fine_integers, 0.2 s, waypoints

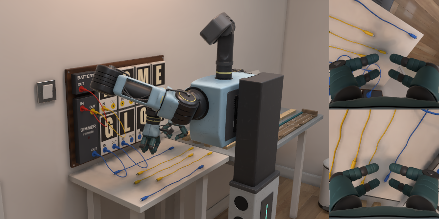R 417 -164 84, 11 15 -98, 88 45 16, 17, tips 19 -17 109, 19 17 109, -19 17 109, -19 -17 109. L 303 145 132, 1 16 -99, -42 89 14, 18, tips 19 17 109, 19 -17 109, -19 -17 109, -19 16 109. Base. Camera -683 1263 741, 61 -75 -27, -77 -63 1
41706,-16352,8439,16124,26643,2862,1732,1860,-1692,10878,1857,1660,10913,-1857,1696,10894,-1857,-1711,10913,30273,14534,13192,-6687,30101,2395,1781,1860,1729,10890,1857,-1672,10890,-1857,-1677,10880,-1857,1640,10888,0,0,0

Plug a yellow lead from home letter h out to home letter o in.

40630,-20479,7467,18704,25083,1627,1768,1860,-1707,10886,1857,1696,10886,-1857,1700,10861,-1857,-1720,10878,30275,14535,13198,-6687,30098,2395,1785,1861,1745,10899,1857,-1709,10870,-1857,-1724,10876,-1857,1667,10904,2,1,0
